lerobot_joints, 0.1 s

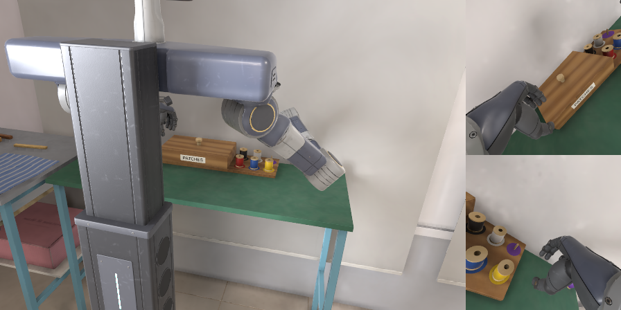R joints 47 53 -71 78 26 -55 32, 649 -266 101, 18 -2 -98, 98 -7 18, 47, tips 15 16 124, 24 78 125, 6 78 125, -10 40 66, -21 39 59. L joints 6 31 1 99 13 -89 -17, 562 212 163, 11 0 -99, -97 24 -10, 45, tips 15 -16 125, 20 -77 125, 4 -76 125, -12 -77 121, -27 -79 109. Torso joints 598. Base. Camera -645 -347 631, 89 21 -40, 24 -97 4
{"right_j1.pos": 46.7, "right_j2.pos": 53.2, "right_j3.pos": -70.9, "right_j4.pos": 77.9, "right_j5.pos": 26.4, "right_j6.pos": -55.4, "right_j7.pos": 31.7, "right_grip.pos": 49, "right_thumb_x.pos": 15.3, "right_thumb_y.pos": 15.8, "right_thumb_z.pos": 124.3, "right_index_x.pos": 23.7, "right_index_y.pos": 77.6, "right_index_z.pos": 125.2, "right_middle_x.pos": 5.9, "right_middle_y.pos": 78.0, "right_middle_z.pos": 125.2, "right_ring_x.pos": -9.6, "right_ring_y.pos": 40.3, "right_ring_z.pos": 65.8, "right_little_x.pos": -21.0, "right_little_y.pos": 39.3, "right_little_z.pos": 59.3, "left_j1.pos": 6.5, "left_j2.pos": 30.8, "left_j3.pos": 1.0, "left_j4.pos": 99.2, "left_j5.pos": 12.9, "left_j6.pos": -88.7, "left_j7.pos": -17.4, "left_grip.pos": 47, "left_thumb_x.pos": 15.0, "left_thumb_y.pos": -16.4, "left_thumb_z.pos": 124.6, "left_index_x.pos": 20.5, "left_index_y.pos": -77.3, "left_index_z.pos": 125.0, "left_middle_x.pos": 4.5, "left_middle_y.pos": -76.4, "left_middle_z.pos": 125.4, "left_ring_x.pos": -12.5, "left_ring_y.pos": -77.4, "left_ring_z.pos": 121.4, "left_little_x.pos": -27.5, "left_little_y.pos": -79.2, "left_little_z.pos": 108.8, "t1.pos": 598.4, "forward.pos": 0.0, "left.pos": 0.0, "turn_left.pos": 0.0}

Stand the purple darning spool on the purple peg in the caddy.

{"right_j1.pos": 48.2, "right_j2.pos": 53.1, "right_j3.pos": -69.5, "right_j4.pos": 75.6, "right_j5.pos": 25.6, "right_j6.pos": -53.1, "right_j7.pos": 31.1, "right_grip.pos": 49, "right_thumb_x.pos": 15.4, "right_thumb_y.pos": 15.5, "right_thumb_z.pos": 124.3, "right_index_x.pos": 23.6, "right_index_y.pos": 77.4, "right_index_z.pos": 125.3, "right_middle_x.pos": 5.8, "right_middle_y.pos": 78.1, "right_middle_z.pos": 125.1, "right_ring_x.pos": -9.7, "right_ring_y.pos": 40.0, "right_ring_z.pos": 65.2, "right_little_x.pos": -21.5, "right_little_y.pos": 39.3, "right_little_z.pos": 59.1, "left_j1.pos": 6.5, "left_j2.pos": 30.8, "left_j3.pos": 1.0, "left_j4.pos": 99.1, "left_j5.pos": 12.9, "left_j6.pos": -88.7, "left_j7.pos": -17.4, "left_grip.pos": 47, "left_thumb_x.pos": 15.2, "left_thumb_y.pos": -16.0, "left_thumb_z.pos": 124.8, "left_index_x.pos": 20.5, "left_index_y.pos": -77.7, "left_index_z.pos": 125.3, "left_middle_x.pos": 4.5, "left_middle_y.pos": -76.3, "left_middle_z.pos": 125.4, "left_ring_x.pos": -12.5, "left_ring_y.pos": -77.3, "left_ring_z.pos": 121.5, "left_little_x.pos": -27.6, "left_little_y.pos": -78.7, "left_little_z.pos": 108.9, "t1.pos": 598.3, "forward.pos": 0.0, "left.pos": 0.0, "turn_left.pos": 0.0}
